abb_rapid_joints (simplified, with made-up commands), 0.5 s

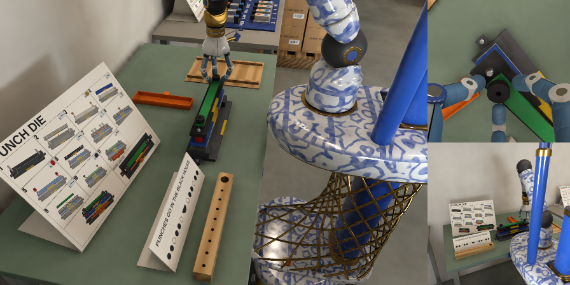R joints -18 30 -43 121 30 41 -154, 423 -121 956, -1 0 -100, -33 94 0, 37, tips 0 -26 147, 23 13 146, -23 13 146. Torso joints 593. Base. Camera 233 854 1530, 15 -73 -66, -98 -20 0
MoveAbsJ [-17.7,29.6,-42.9,121.1,30.4,40.8,-154.5], v10, fine, tool0;
g_MoveTo 36.8;
Set_thumb [0.0,-26.2,146.7];
Set_index [22.9,13.2,146.1];
Set_middle [-23.0,13.3,146.3];
Set_torso [593.4];
Set_base [0.0,0.0,0.0];

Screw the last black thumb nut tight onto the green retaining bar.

MoveAbsJ [-17.7,29.8,-42.9,121.3,30.8,40.6,-154.2], v10, fine, tool0;
g_MoveTo 19.6;
Set_thumb [0.0,-21.2,146.7];
Set_index [13.9,8.2,146.1];
Set_middle [-14.0,8.3,146.3];
Set_base [0.1,-0.1,0.0];
